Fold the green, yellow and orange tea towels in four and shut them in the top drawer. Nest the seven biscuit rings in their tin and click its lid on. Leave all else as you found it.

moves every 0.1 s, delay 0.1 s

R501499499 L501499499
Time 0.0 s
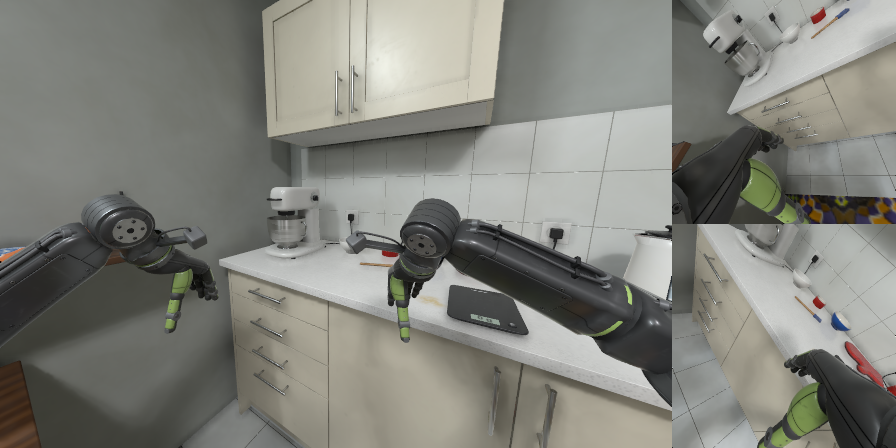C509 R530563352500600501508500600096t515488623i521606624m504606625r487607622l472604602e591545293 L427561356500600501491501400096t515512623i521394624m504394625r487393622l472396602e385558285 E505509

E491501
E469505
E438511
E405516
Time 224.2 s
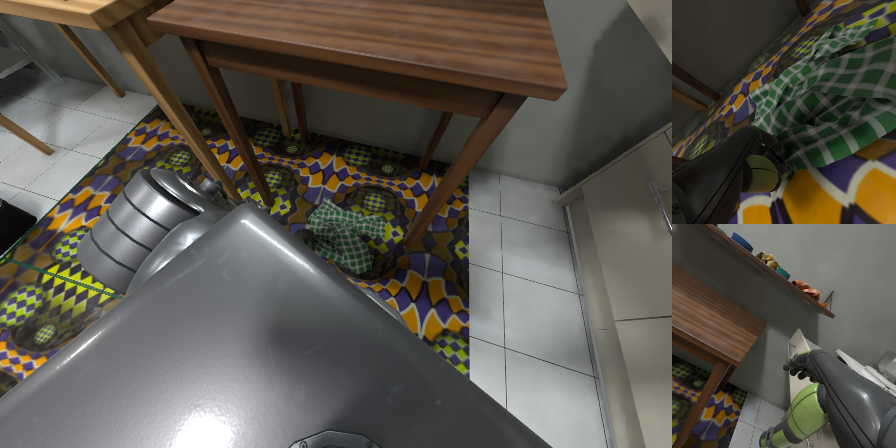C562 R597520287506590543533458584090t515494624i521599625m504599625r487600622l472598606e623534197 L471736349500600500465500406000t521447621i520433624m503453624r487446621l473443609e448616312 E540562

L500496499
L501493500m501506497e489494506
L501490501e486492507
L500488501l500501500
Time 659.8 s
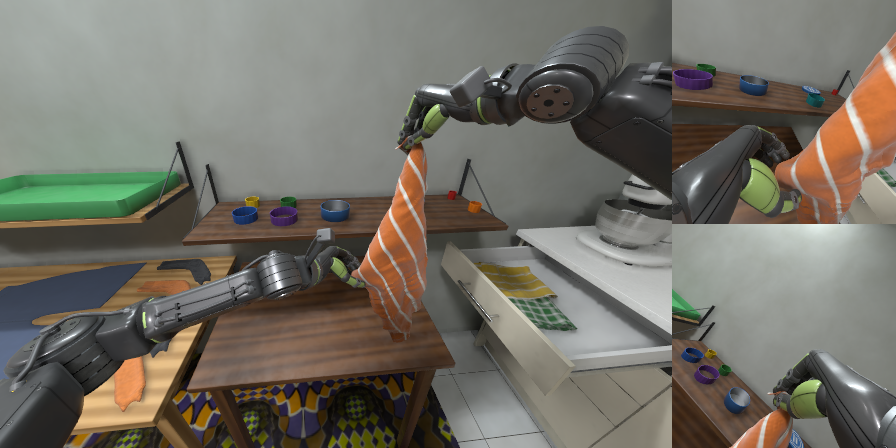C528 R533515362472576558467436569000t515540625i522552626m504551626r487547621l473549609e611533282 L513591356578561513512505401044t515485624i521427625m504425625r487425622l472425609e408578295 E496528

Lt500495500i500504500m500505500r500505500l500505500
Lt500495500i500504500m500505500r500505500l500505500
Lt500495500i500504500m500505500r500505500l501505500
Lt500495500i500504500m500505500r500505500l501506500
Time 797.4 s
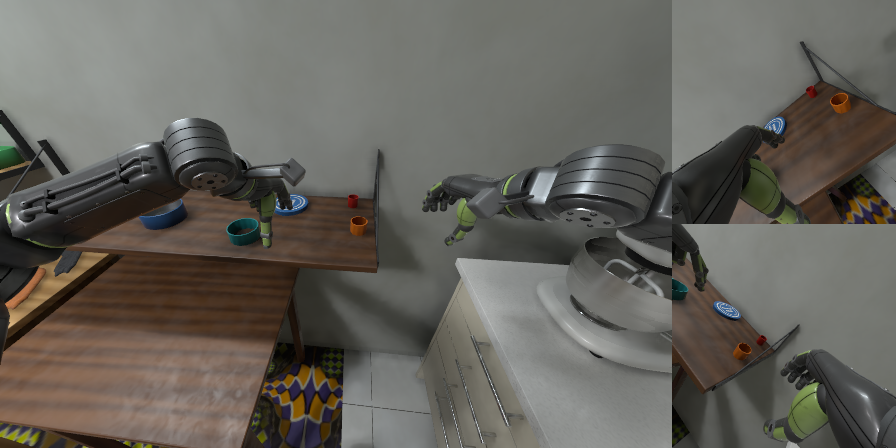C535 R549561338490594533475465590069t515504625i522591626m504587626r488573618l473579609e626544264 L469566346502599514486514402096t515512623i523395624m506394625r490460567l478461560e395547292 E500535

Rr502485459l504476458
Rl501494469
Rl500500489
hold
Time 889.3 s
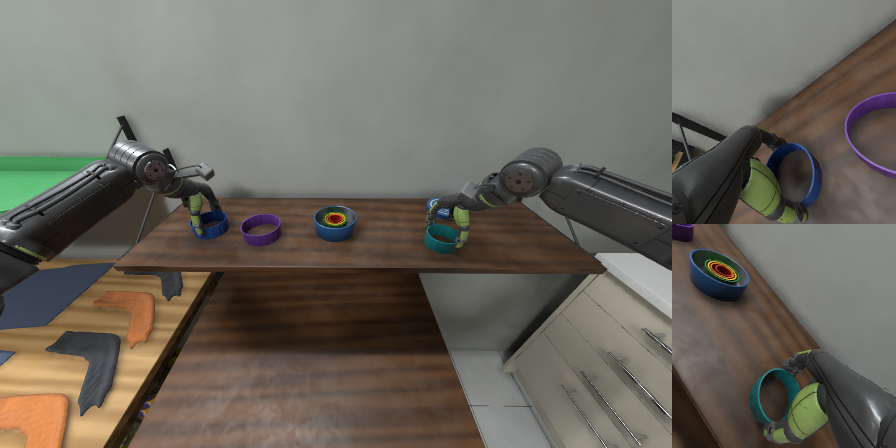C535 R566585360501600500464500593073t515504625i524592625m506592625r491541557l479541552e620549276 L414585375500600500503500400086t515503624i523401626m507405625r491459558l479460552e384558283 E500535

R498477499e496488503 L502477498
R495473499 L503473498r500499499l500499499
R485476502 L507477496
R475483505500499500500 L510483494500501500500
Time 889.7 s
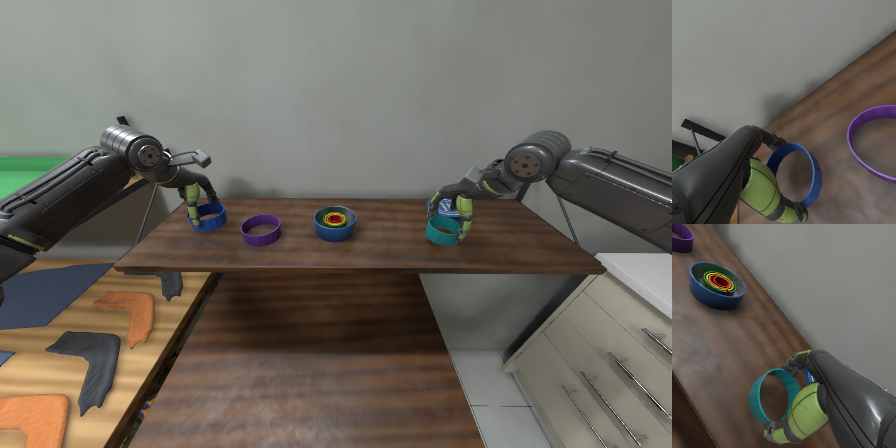C535 R565577360501600500464500593073t515504625i524592625m506592625r490542556l478542551e618545277 L414577375500600500503500400086t515503624i523401626m507405625r490458557l478459551e386555284 E500535

R469489508 L512489493500502500500
R467492508501499500500 L513492493500503500500
R467493507501499501500 L513494493500503500500
R468493507500499501500 L513494492500503500500
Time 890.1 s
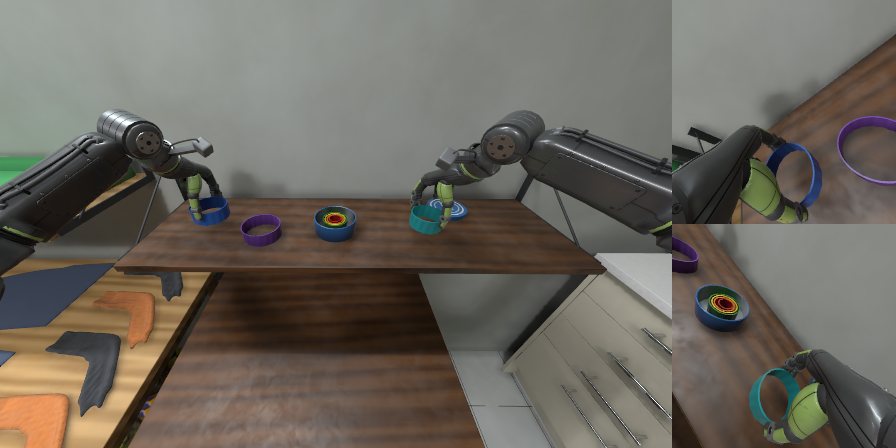C535 R553571363501600500463500593073t515504625i524592625m506592625r490542556l478542551e611542284 L419572373500600500501500400086t515503624i523401626m507405625r490458556l478458551e387553285 E500535

R468494507500499500500e477492518 L513494492500502500500e501495501
R468495507501499500500e477492517 L513494492500502500500
R468496507e476494517 L512495492500502500500
R467497507500499500500e475495516 L513495492500503500500
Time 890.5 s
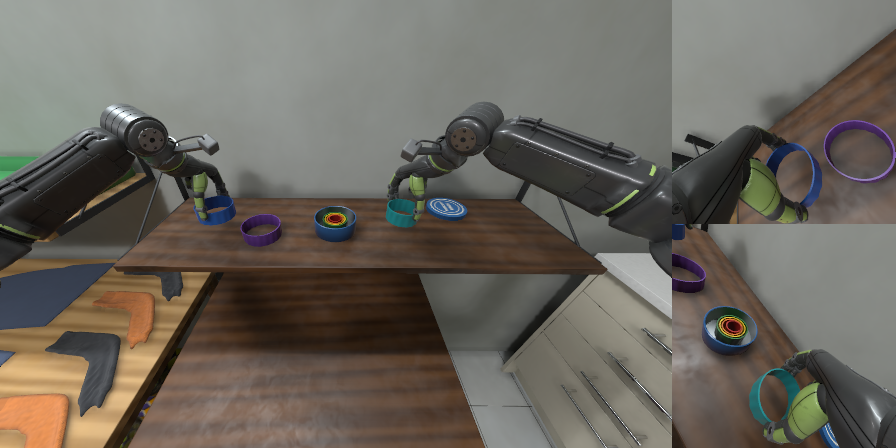C535 R539569366500600500462500592073t515504625i524592625m506592625r490542556l478542551e602539292 L425570370500600500497500400086t515503624i523401626m507405625r490458556l478458551e387551284 E500535

R467499506500498500500 L513496493500503500500
R467500506 L514496493500503499500
R467502506 L514497492
R468502505501499500500 L513497492500502500500
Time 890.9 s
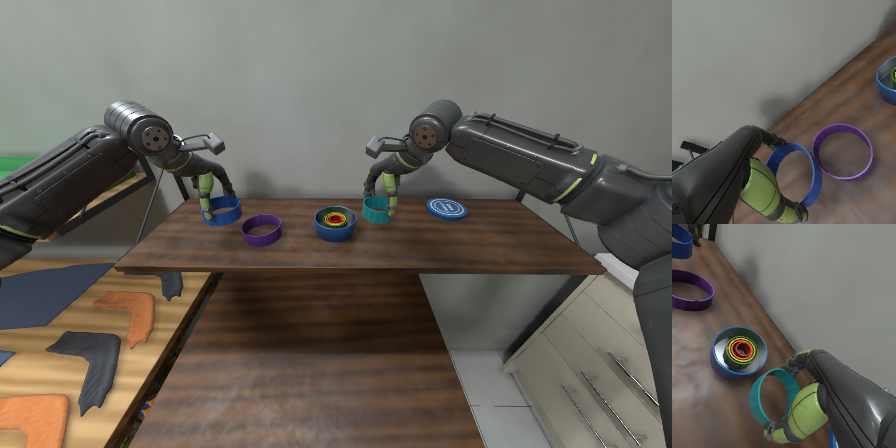C535 R524569370500600500460500592073t515504625i524592625m506592625r490542556l478542551e592537298 L430568367500600500493500400086t515503624i523401626m507405625r490458556l478458551e387551285 E500535

R468503505 L513497492500503500500
R468503505500499500500e470499511 L514497492500503500500
R470503505500499500500e471498509 L513497493500502500500
R474502504 L511497494500502500500
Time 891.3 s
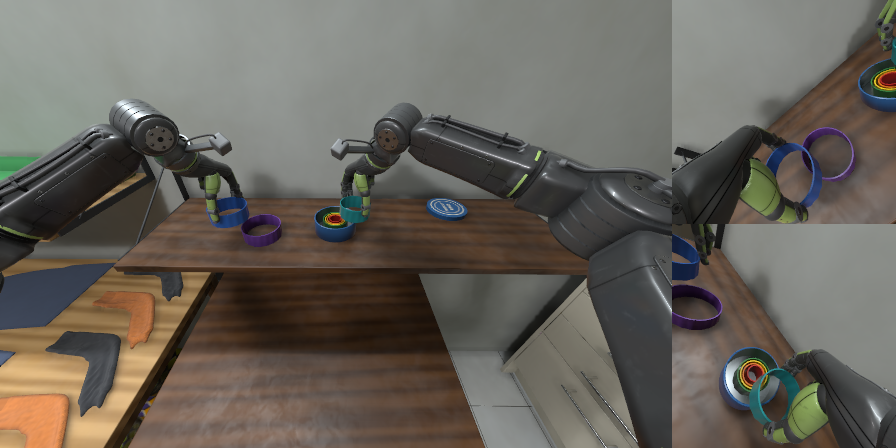C535 R510571372500600500459500591073t515504625i524592625m506592625r490542556l478542551e580537303 L436568364500600500490500401086t515503624i523401626m507405625r490458556l478458551e388551285 E500535

R480502503 L509497494500502500500
R486502502500499500500 L508498495
R493500500
hold
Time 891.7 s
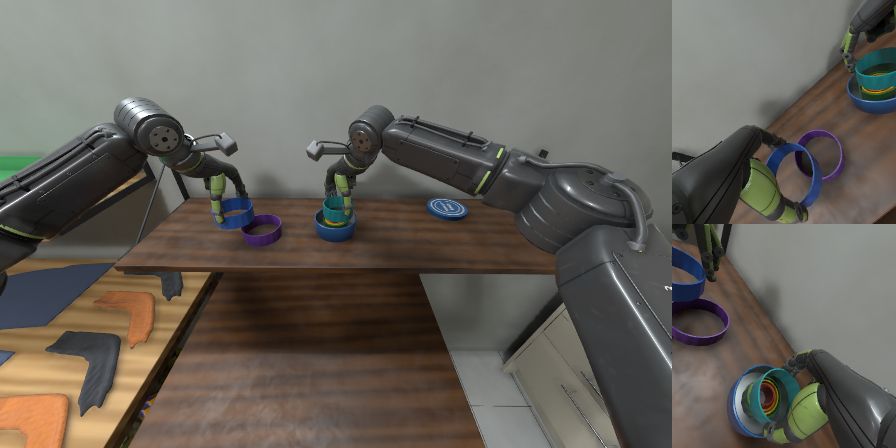C535 R500572374501600500458501591073t515504625i524592625m506592625r490542556l478542551e571537306 L439567362500600500487500401086t515503624i523401626m507405625r490458556l478458551e389550286 E500535

hold
hold
hold
R502499499
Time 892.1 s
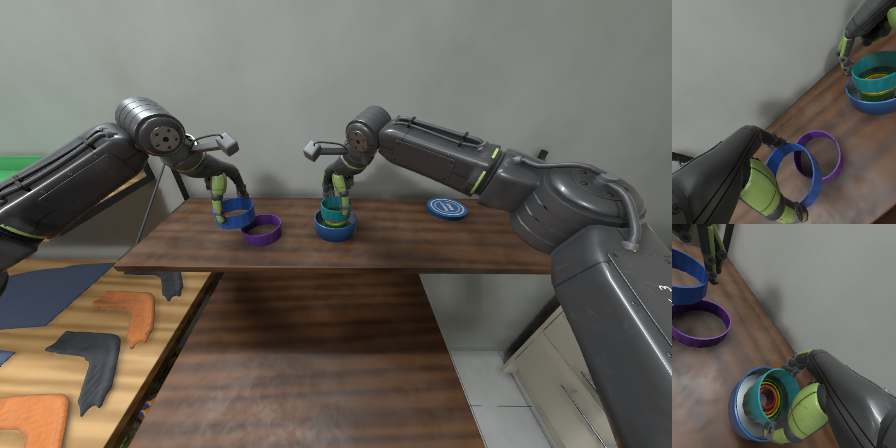C535 R499572374501600500457500590073t515504625i524592625m506592625r490542556l478542551e570537306 L440567362500600500487500401086t515503624i523401626m507405625r490458556l478458551e389550286 E500535

hold
hold
R502499498
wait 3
R500501498
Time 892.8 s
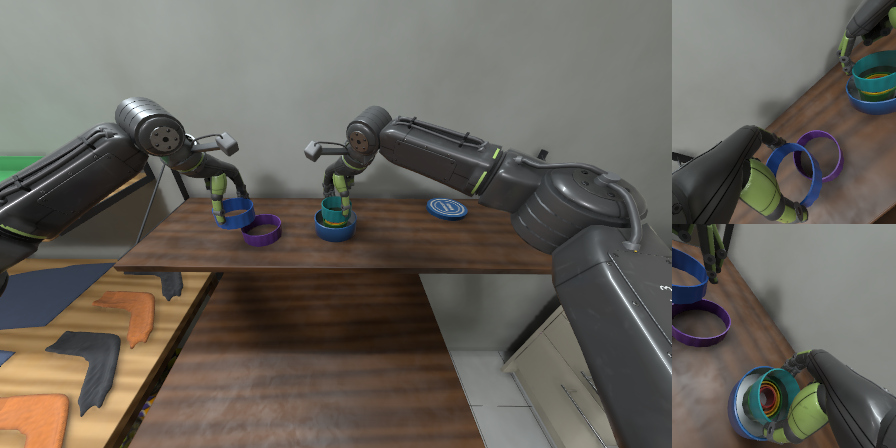C535 R500572374501600500457500590073t515504625i524592625m506592625r490542556l478542551e571537306 L440567362500600500487500401086t515503624i523401626m507405625r490458556l478458551e388550286 E500535

R500504498
R500505498
R500504498
R500503498
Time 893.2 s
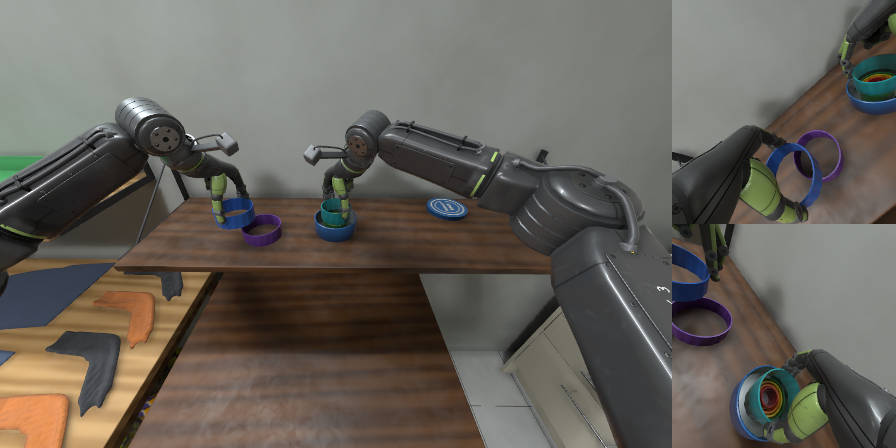C535 R499574374501600500457500590073t515504625i524592625m506592625r490542556l478542551e571538306 L440567362500600500487500401086t515503624i523401626m507405625r490458556l478458551e389550286 E500535

R501503498
R502504498
R502504499
R501504499
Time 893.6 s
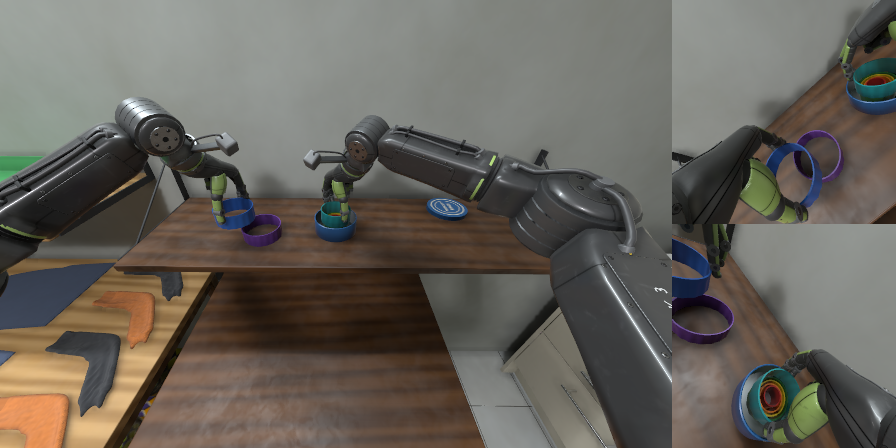C535 R499576374501600500457500590073t515504625i524592625m506592625r490542556l478542551e571538306 L440567362500600500487500401086t515503624i523401626m507405625r490458556l478458551e389550286 E500535

R501504499
R501504498
R501502498
hold
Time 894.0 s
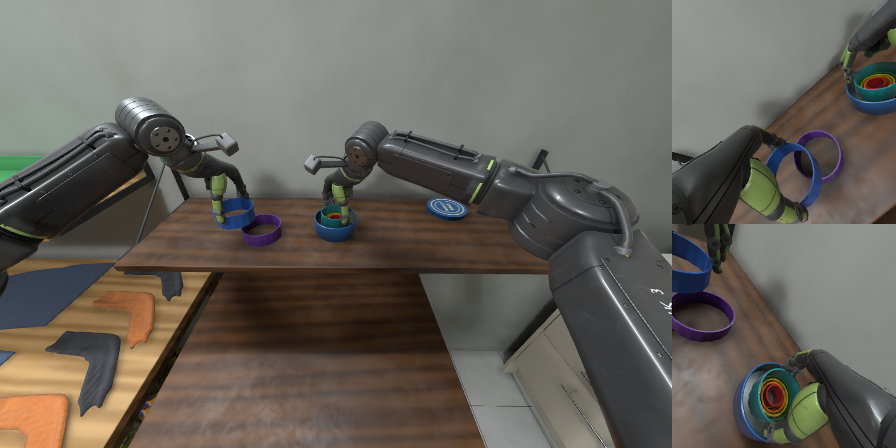C535 R499578374501600500457500590073t515504625i524592625m506592625r490542556l478542551e571540306 L440567362500600500487500401086t515503624i523401626m507405625r490458556l478458551e389550286 E500535

hold
Rt501507500m500496500r500501500
Rt500502500i500499500m500499500
Rt500499500i500501500m500501500r500499500
Rt500497500i500504500m500503500r500499500
Rt500497500i500504500m500504500
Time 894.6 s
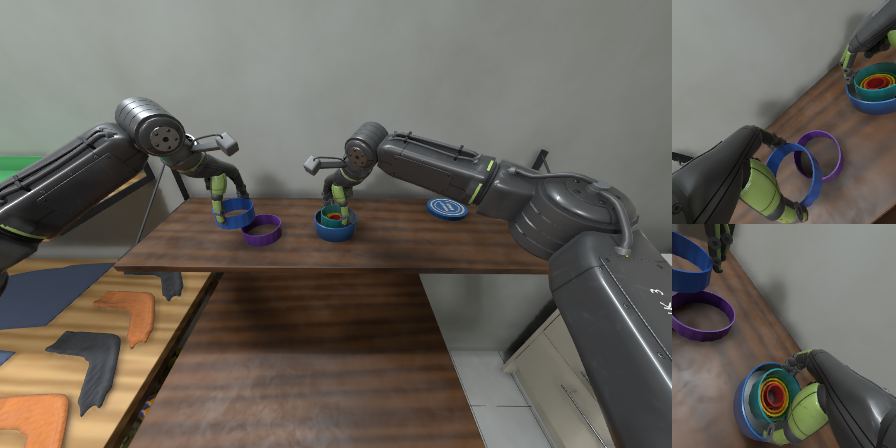C535 R499579374501600500457500590076t515503625i524594625m506593625r490542556l478542551e571540307 L440567362500600500487500401086t515503624i523401626m507405625r490458556l478458551e389550286 E500535

Ri500502500
Rt500497500m500501500r500499504l501498502
Rl501497503
Rr500499507l500498505
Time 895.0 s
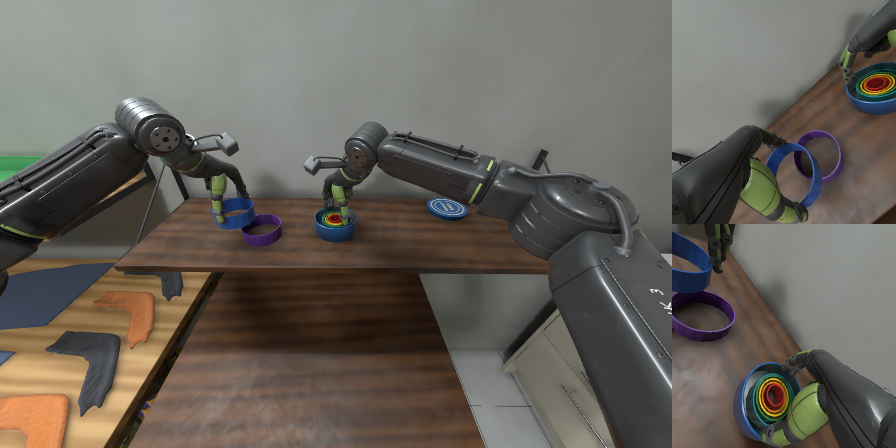C535 R499578374501600500457500590082t515500624i524596625m506596625r490541557l478541552e571540307 L440567362500600500487500401086t515503624i523401626m507405625r490458556l478458551e389550286 E500535

Rl500499504
Rr500500504
Rr500500502l501500502
Rr500500502
Rl500500502
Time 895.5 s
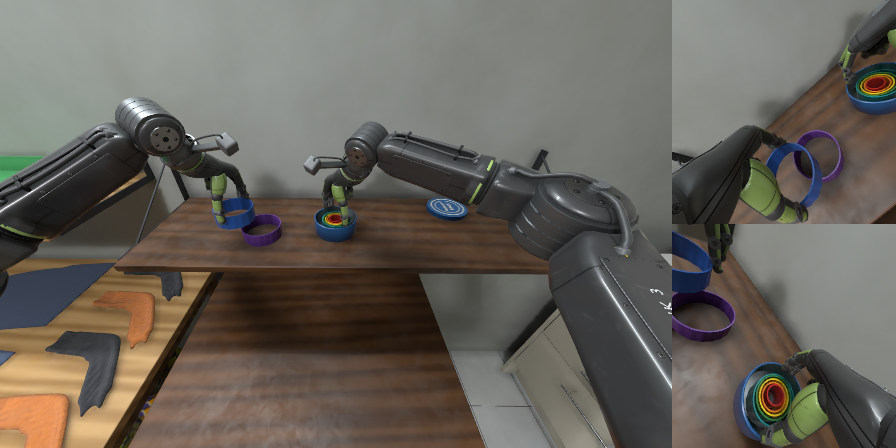C535 R499578374501600500457500590083t515498624i524596625m506596625r490540565l479539558e571540307 L440567362500600500487500401086t515503624i523401626m507405625r490458556l478458551e389550286 E500535

hold
R501498499
R501493499
R501487499
R502484498
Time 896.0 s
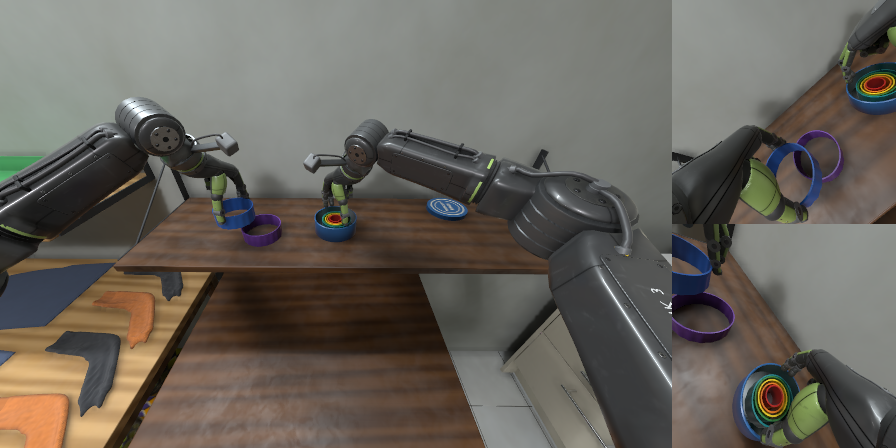C535 R499577374501600500457500590083t515498624i524596625m506596625r490540566l478539559e571539306 L440567362500600500487500401086t515503624i523401626m507405625r490458556l478458551e388550286 E500535

R502485498
R501491499
hold
hold
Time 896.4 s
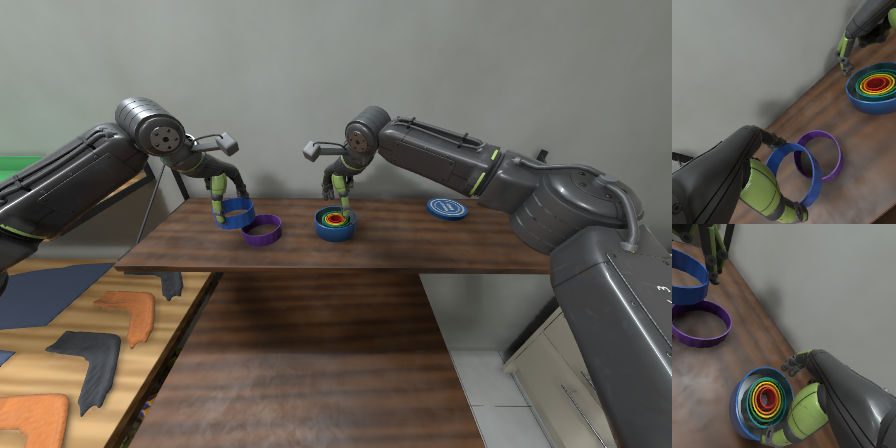C535 R499572374501600500457500590083t515498624i524596625m506596625r490540566l478539559e570537306 L440567362500600500487500401086t515503624i523401626m507405625r490458556l478458551e389550286 E500535

hold
R508498497 L505498499500501500500
R515496495e512497496 L509498500
R523494495 L513498501500501501500
R527493494500499501500 L516498501500502501500
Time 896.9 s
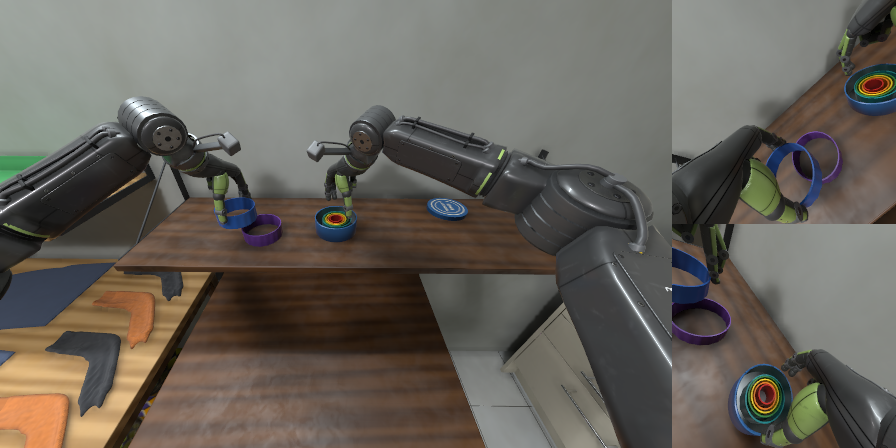C535 R502572373501600500457500590083t515498624i524596625m506596625r490540566l478539559e573537305 L441567363501600500486500401086t515503624i523401626m507405625r490458556l478458551e390550287 E500535

R531494493500499501500 L519498502500502500500
R533494493 L521499503500502500500
R534495493500499500500 L524499504500502500500
R534496493e525501489 L527500505500503500500
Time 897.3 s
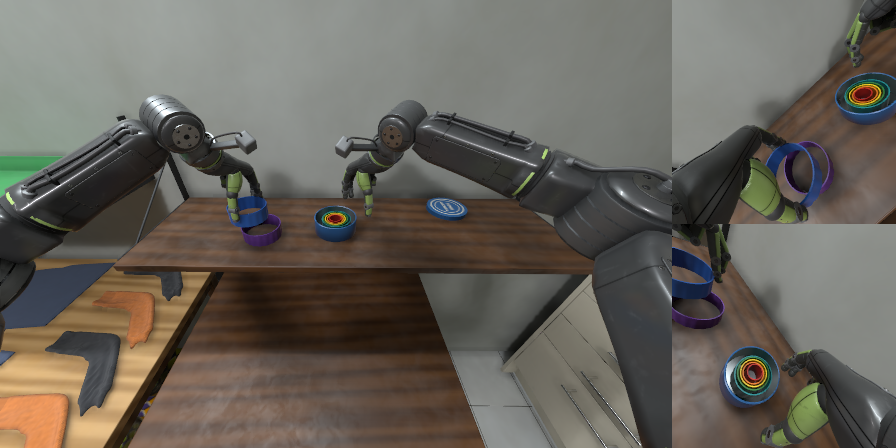C535 R514569371500600500457500590083t515498624i524596625m506596625r490540566l478539559e584537302 L448567364500600500483500401086t515503624i523401626m507405625r490458556l478458551e394550291 E500535

R534497493500499500500 L530500505500503500500
R533497493 L532501505500503500500
R533498493500499500500 L534501505500503500500
R533498493500498500500 L534501506501503500500e523495513
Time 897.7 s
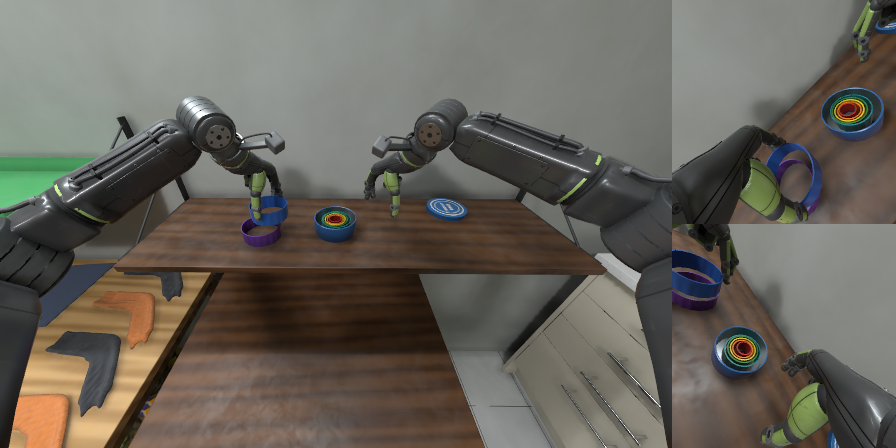C535 R527569369500600501455499589083t515498624i524596625m506596625r490540566l478539559e595538296 L459568366500600499480499402086t515503624i523401626m507405625r490458556l478458551e401549297 E500535

R532499494 L533501506501503500500
R530499494499499500500 L533501505500503500500
R526499495 L533503505500503500500
R523500495500499500500e512502490 L532504505501503500500
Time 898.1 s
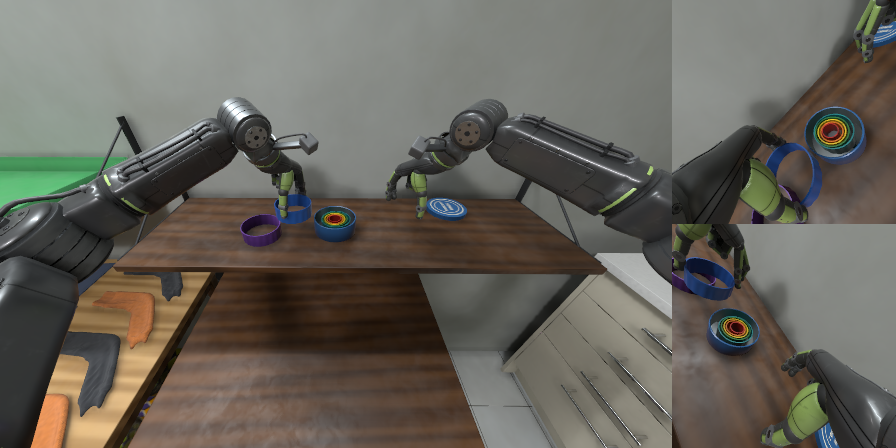C535 R542568367500600501453499588083t515498624i524596625m506596625r490540566l478539559e604541291 L475568370499600499475499403086t515503624i523401626m507405625r490458556l478458551e411547302 E500535

R520500496 L531504505501503500500
R519499496500499500500 L531505505500503500500
R516501496 L529505505500502499500
R514501497 L526504504501502499500
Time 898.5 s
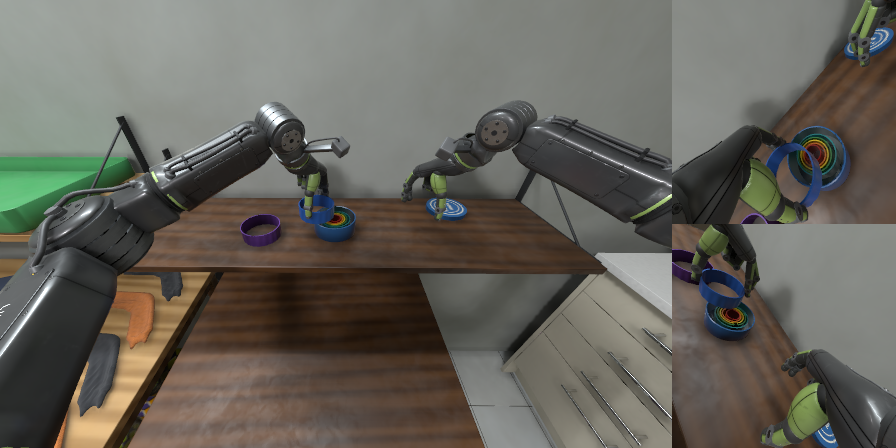C535 R552568366499600501452499588083t515498624i524596625m506596625r490540566l478539559e609542286 L489571373499600500470499405086t515503624i523401626m507405625r490458556l478458551e423547306 E500535

R511500497 L520503502501502500500
R507499497 L514502501
R502499498 L506500500
L501499499
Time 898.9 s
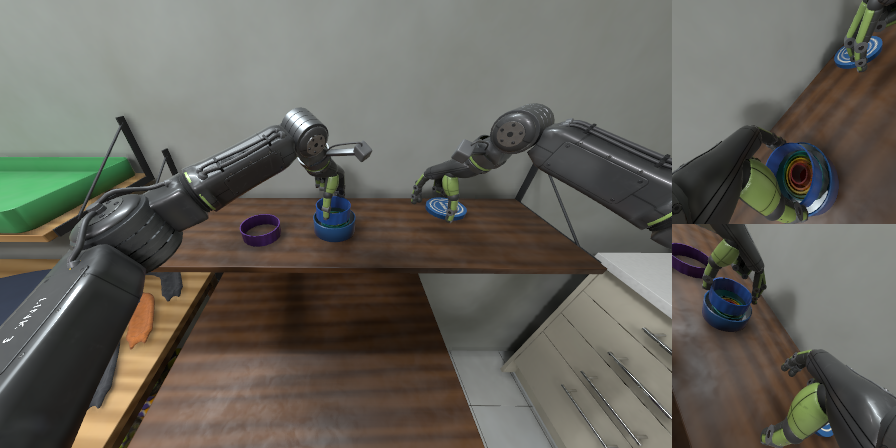C535 R557569365499600500452499588083t515498624i524596625m506596625r490540566l478539559e611543284 L498573374499600500468500405086t515503624i523401626m507405625r490458556l478458551e430548308 E500535

hold
R499498499
hold
hold
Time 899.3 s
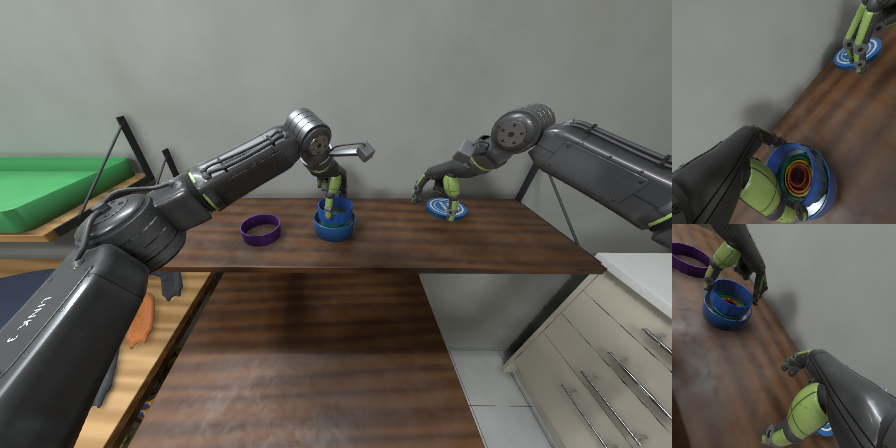C535 R557569365500600500452500588083t515498624i524596625m506596625r490540566l478539559e611543284 L499573374499600500468500405086t515503624i523401626m507405625r490458556l478458551e431548309 E500535

R498499498
R497498498 L498499498
hold
R498498499 Lt499491501i499501500r500499500
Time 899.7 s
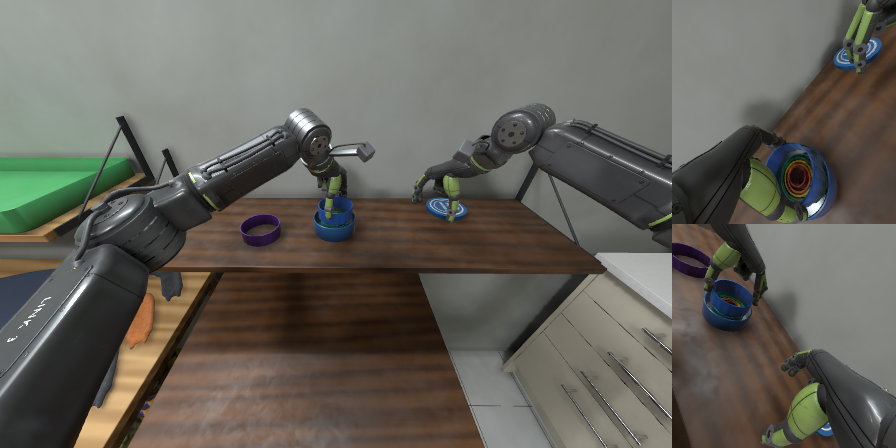C535 R557569365499600500452499588083t515498624i524596625m506596625r490540566l478539559e611543284 L499573374499600500468500405086t515503624i523401626m507404625r490458556l478458551e431548309 E500535

hold
R499499499
L499499499
L498501499
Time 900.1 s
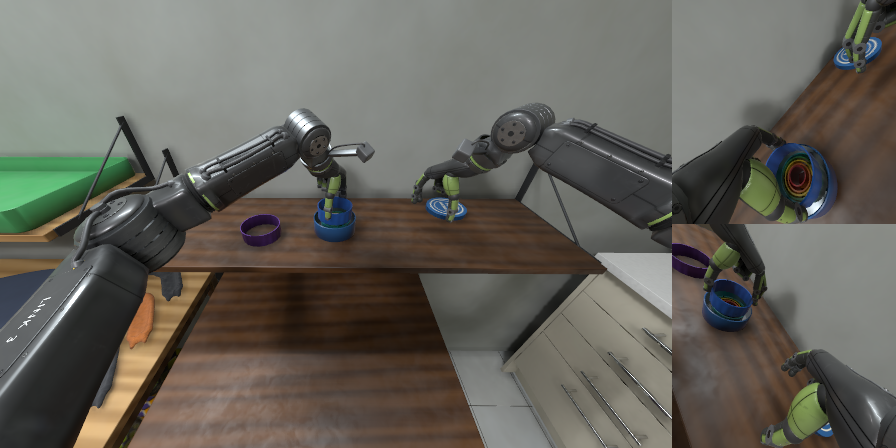C535 R557569365499600500452499588083t515498624i524596625m506596625r490540566l478539559e611543284 L499573374499600500468500405086t515503624i523401626m506405625r490457556l478458551e431548309 E500535

L498503499500501500500
L498504499
L499504499
L499504499
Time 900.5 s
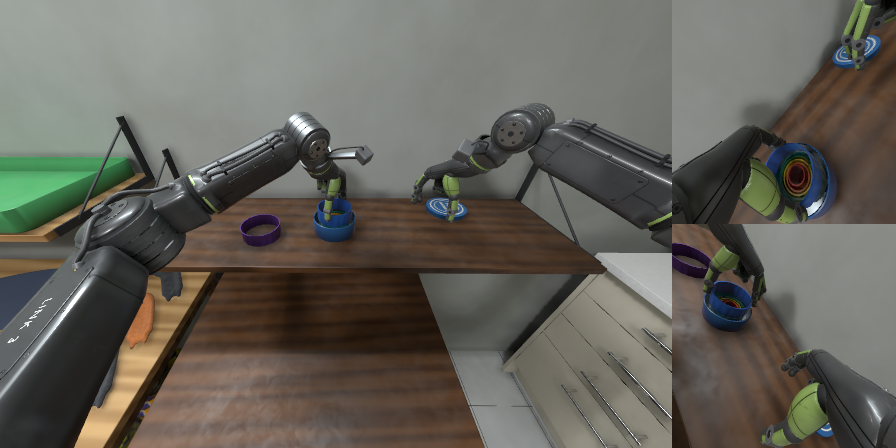C535 R557569365499600500452499588083t515498624i524596625m506596625r490540566l478539559e611543284 L499575375499600500467500406086t515503624i523401626m506405625r490457556l478458551e431549309 E500535

L499503499
L499503498
L498503498
L498504499
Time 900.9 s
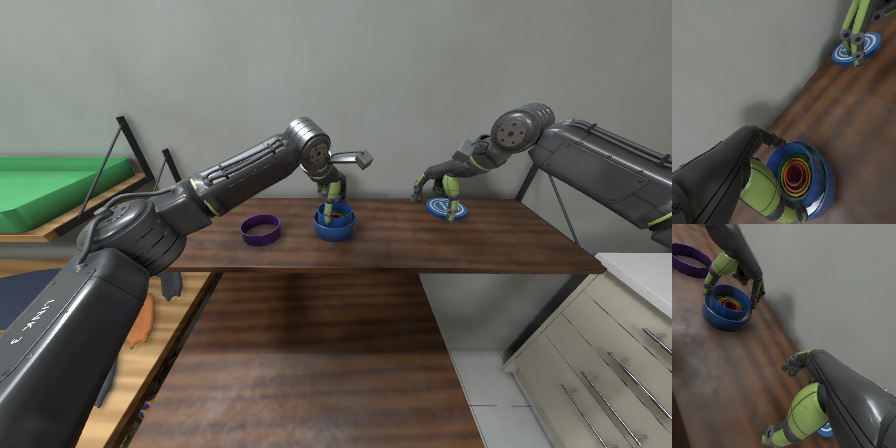C535 R557569365499600500452499588083t515498624i524596625m506596625r490540566l478539559e611543284 L499577375499600500467500406086t515503624i523401626m506405625r490457556l478458551e430550309 E500535

L498503499e500500500
L498503499e500499500
L498501499
hold
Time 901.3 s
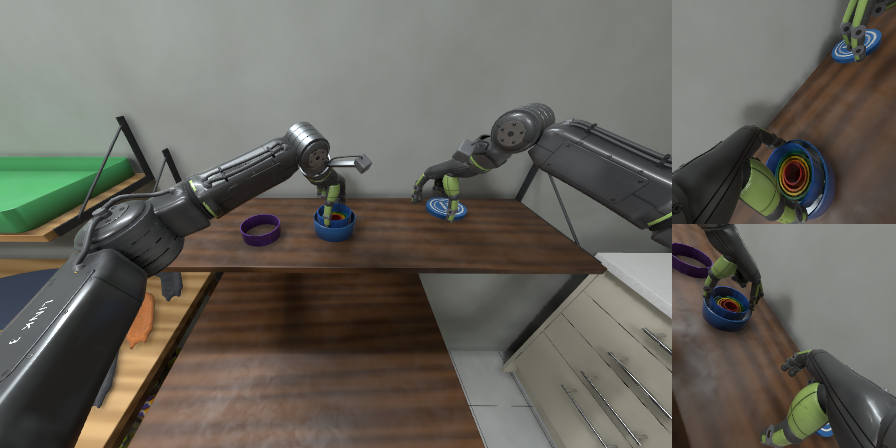C535 R557569365499600500452500588083t515498624i524596625m506596625r490540566l478539559e611543284 L499578375499600500467500406086t515503624i523401626m506405625r490457556l478458551e429550308 E500535

hold
Lt501495501m500503500
Lt499500500m500501500
Lt500502500i500498499m500498500
Lt500503500m500495500
Lt500502500
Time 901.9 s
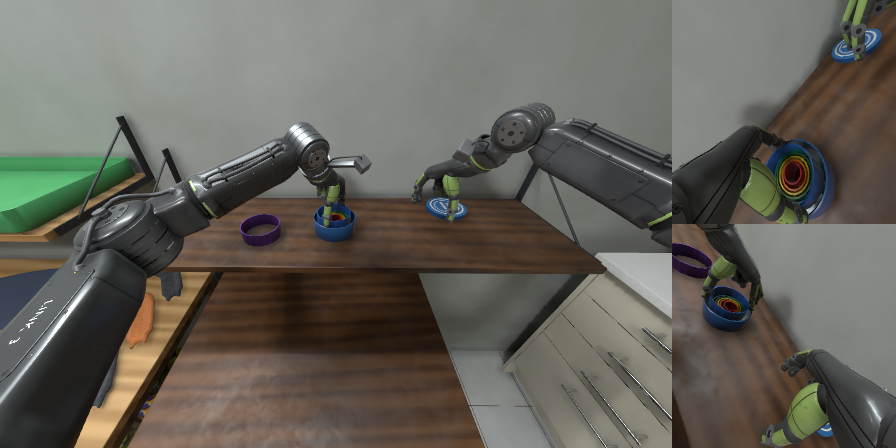C535 R557569365499600500452499588083t515498624i524596625m506596625r490540566l478539559e611543284 L499578375499600500467500406088t514506624i523402627m506404625r490457556l478458551e429550308 E500535

Lm500496500
Li500496499m500497500
Li500495499m500497500
hold
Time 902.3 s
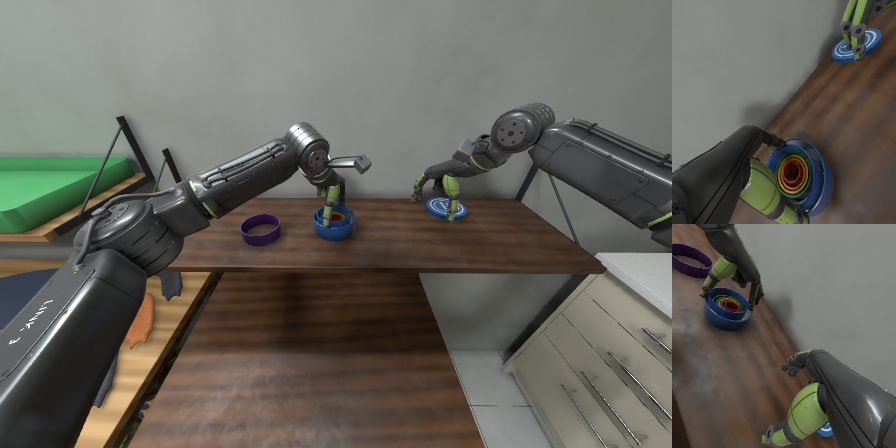C535 R557569365499600500452499588083t515498624i524596625m506596625r490540566l478539559e611543284 L499578375499600500467500406092t514509624i523403627m506401625r490457556l478458551e429550309 E500535

Li500499500
Li500502501m500498500
hold
Lm500498499
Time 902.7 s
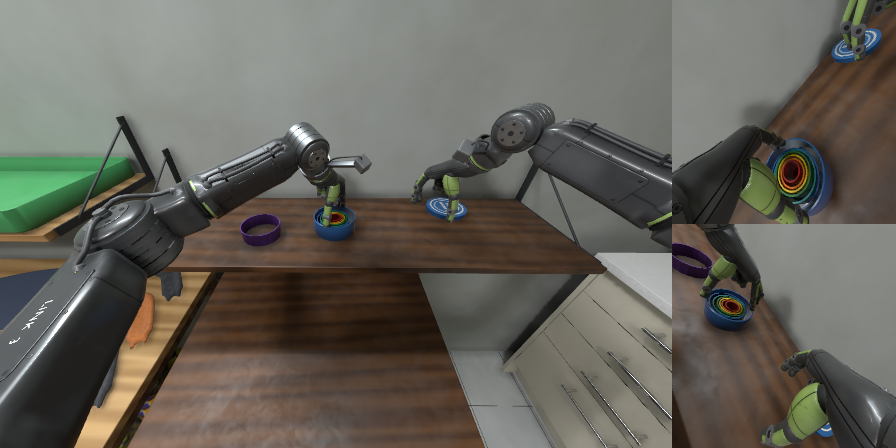C535 R557569365499600500452499588083t515498624i524596625m506596625r490540566l478539559e611543284 L499578375499600500467500406093t514508624i522401626m506400626r490457556l478458551e429550309 E500535

Lm500498499
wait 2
Lt501502500i501496499m500498501r500500503l500501501
hold
Ll500501501
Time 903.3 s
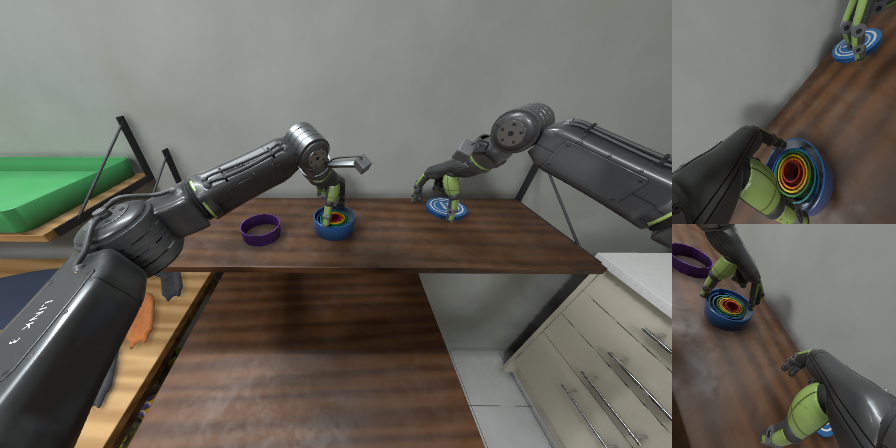C535 R557569365499600500452500588083t515498624i524596625m506596625r490540566l478539559e611543284 L499578375499600500467500406094t514509624i523403627m506398625r490457557l478458551e429550308 E500535

Lr500501502l500500501
Lr500501501l501500501
Lr500501501l501500501
Lr500501501l500500502
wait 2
Ll501501501
Lm500501500
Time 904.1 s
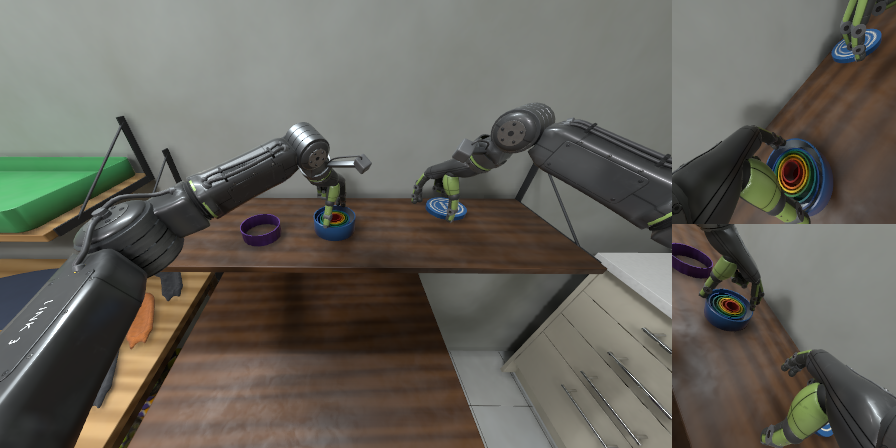C535 R557569365499600500452499588083t515498624i524596625m506596625r490540566l478539559e611543284 L499578375499600500467500406096t515510624i523400626m506397625r490459561l478460555e429550309 E500535

L498500499
Lm500501499
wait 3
L499492498m499500501
L499484498
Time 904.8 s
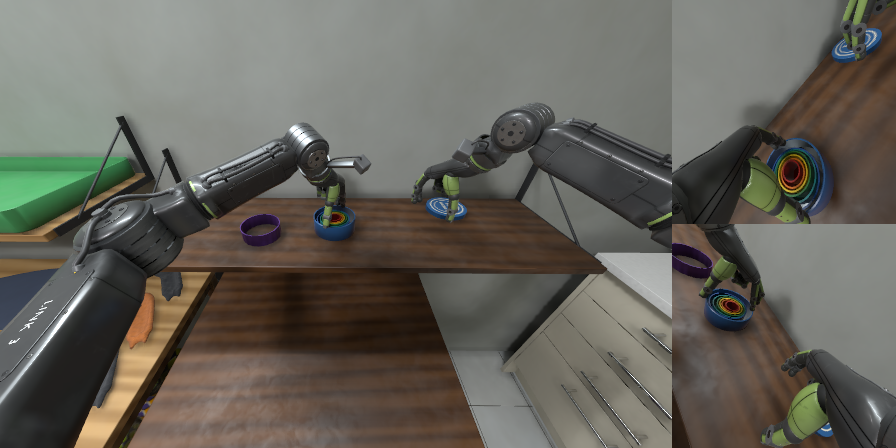C535 R557569365499600500452499588083t515498624i524596625m506596625r490540566l478539559e611543284 L498578375499600500467500406096t515510624i523400626m507397624r490459561l479460555e429550309 E500535

L499480499i500499499r500500502l500500501
L499483499t500499500i500498499l500500502
L499489499l500500503
Li501495499m501500500r500500502l500500502
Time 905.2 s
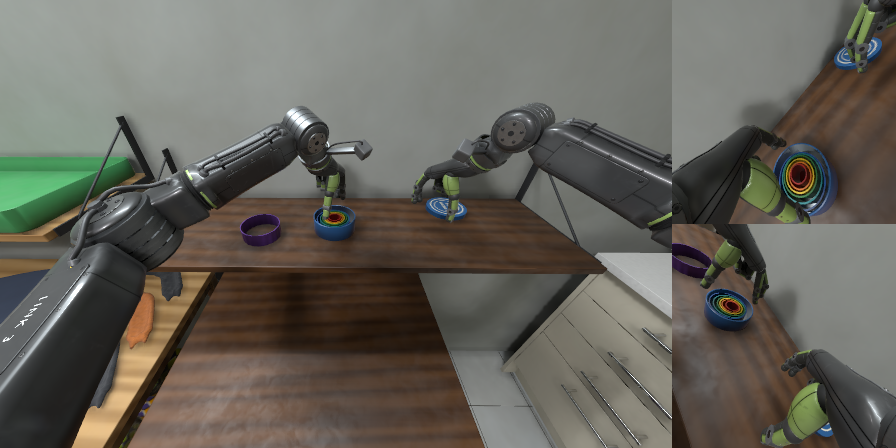C535 R557569365499600500452499588083t515498624i524596625m506596625r490540566l478539559e611543284 L498571375499600500467500406095t515509624i523402627m506397625r490459563l478460556e431547308 E500535

Ll500500502
Lr500500502
hold
L499502503r500501501l501501501
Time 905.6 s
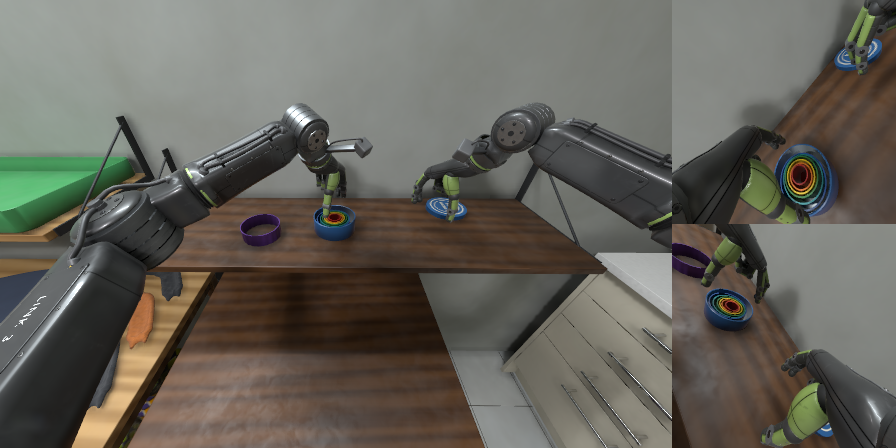C535 R557569365499600500452500588083t515498624i524596625m506596625r490540566l478539559e611543284 L499571375499600500467500406096t515509624i524397625m507397625r490459565l478460559e431546308 E500535

L499505508r500501501
L500508510
L501509509
L500510506
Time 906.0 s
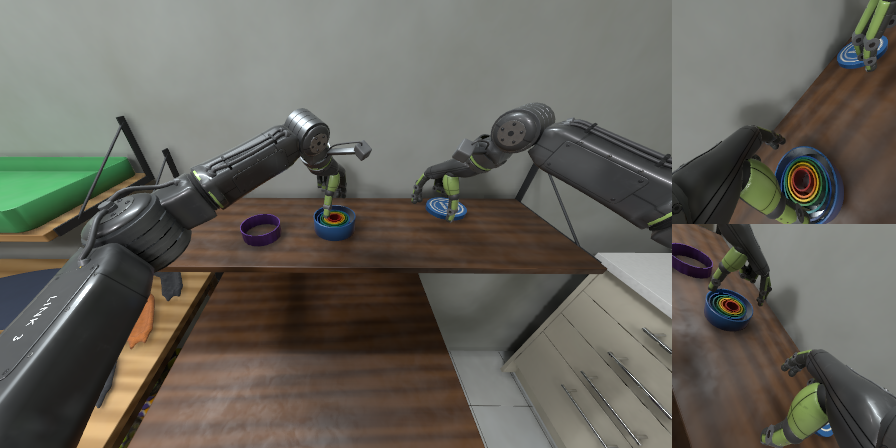C535 R557569365499600500452499588083t515498624i524596625m506596625r490540566l478539559e611543284 L499573378499600500467499406096t515509624i524397625m507397625r490460566l479461560e433548309 E500535

L499510503
L499509501
L499506499
L499503498
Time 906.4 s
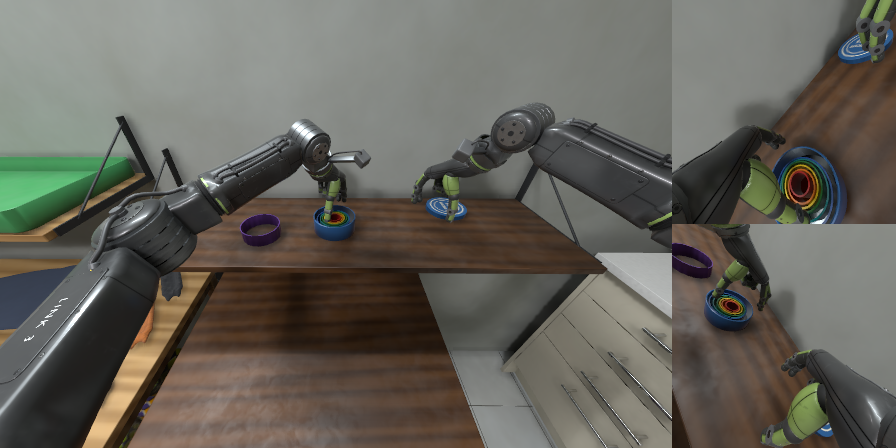C535 R557569365499600500452500588083t515498624i524596625m506596625r490540566l478539559e611543284 L499578381499600500467500406096t515509624i524397625m507397625r490460566l479461560e434550309 E500535

hold
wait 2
L499499499
L499500499
L499501499
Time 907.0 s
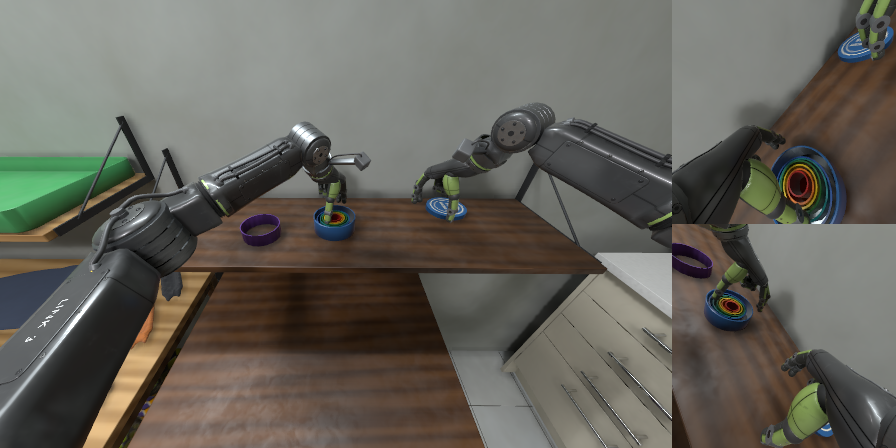C535 R557569365499600500452499588083t515498624i524596625m506596625r490540566l478539559e611543284 L499579381499600500467500406096t515509624i524397625m507397625r490460566l479461560e434551309 E500535

L499501499
L499501498
L499501498
L499501499
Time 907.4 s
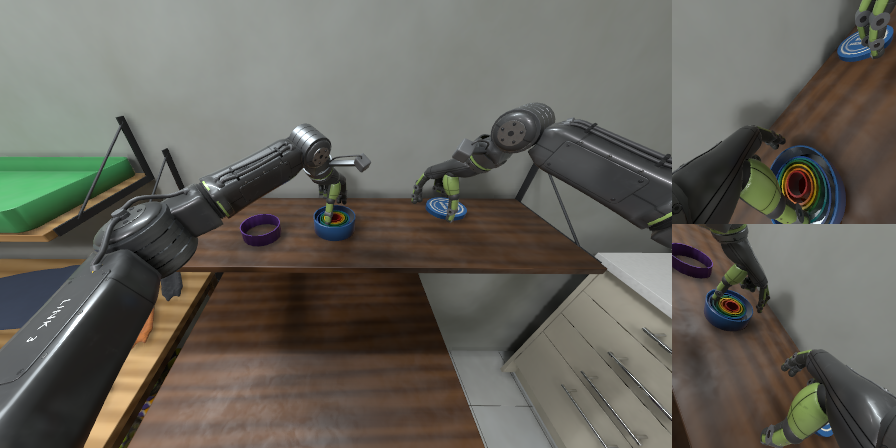C535 R557569365499600500452499588083t515498624i524596625m506596625r490540566l478539559e611543284 L499580381499600500467500406096t515509624i524397625m507397625r490460566l479461560e434551309 E500535

L499501499
L499501498
L499501498
L499499499
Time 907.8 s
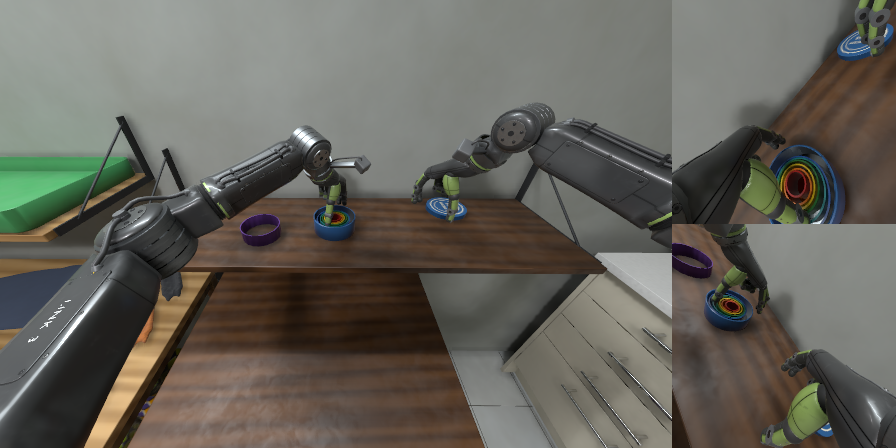C535 R557569365499600500452499588083t515498624i524596625m506596625r490540566l478539559e611543284 L499581381499600500467500406096t515509624i524397625m507397625r490460566l479461560e434552309 E500535

hold
hold
L498499498
hold
hold
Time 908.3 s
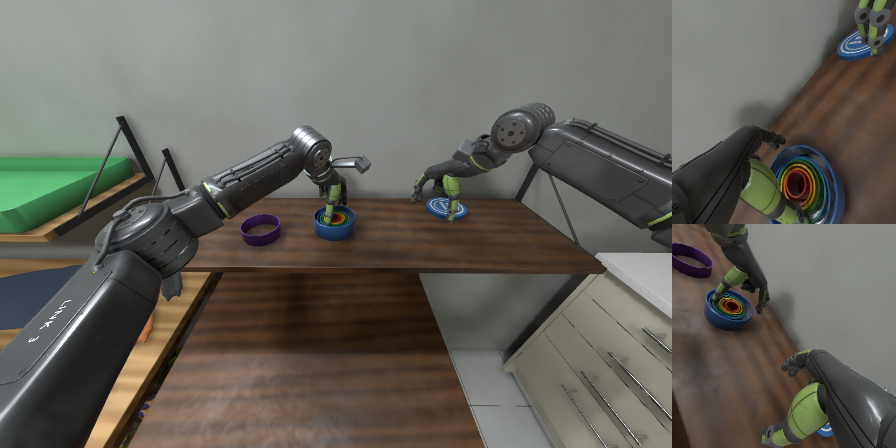C535 R557569365499600500452499588083t515498624i524596625m506596625r490540566l478539559e611543284 L499581381499600500467500406096t515509624i524397625m507397625r490460566l479461560e434552309 E500535

L499499499
L499499500
L500499500t500500499
L500499500
L500499501t500498500
